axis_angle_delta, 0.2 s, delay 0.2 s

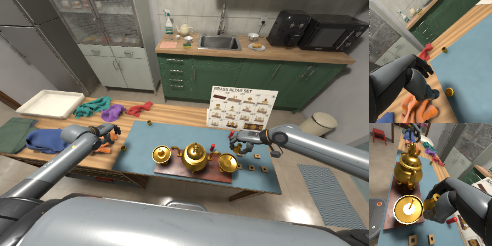R 419 -223 203, -16 12 -98, 55 83 1, 30, tips 16 23 123, 25 68 124, 6 70 124, -14 43 56. L 437 445 162, 1 1 -100, -100 3 -1, 46, tips 17 -16 124, 26 -78 125, 6 -78 125, -13 -40 67. Base. Camera 124 8 772, 60 7 -80, 11 -99 0

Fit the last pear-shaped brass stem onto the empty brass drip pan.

right position: -2.6 2.2 2.1; rotation: -0.05 -0.08 1.00 2.0; gripper: 1.5; thumb: 0.2 1.5 -0.4; index: 0.0 -0.6 -0.1; middle: 0.0 -0.8 -0.3; ring: 0.0 0.0 0.0
left position: 0.0 0.0 0.0; gripper: 4.6; thumb: 0.0 0.0 0.0; index: 0.0 0.0 0.0; middle: 0.0 0.0 0.0; ring: 0.0 0.0 -0.1
base: 0.0 0.0 0.0
